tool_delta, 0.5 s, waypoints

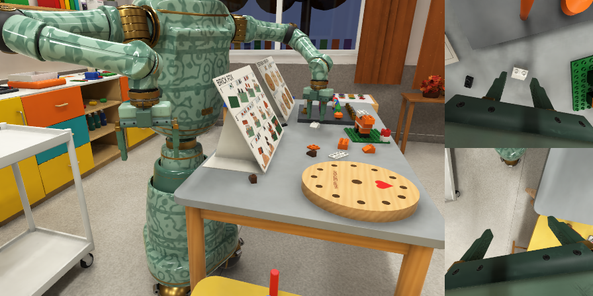R -176 258 659, 0 100 1, 99 0 12, 110. L 388 321 1217, -1 100 0, 75 1 -66, 47. Base. Camera 1110, -1 35 94, 100 1 0

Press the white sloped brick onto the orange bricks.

R500501500 L500500504500500500500 B500500501
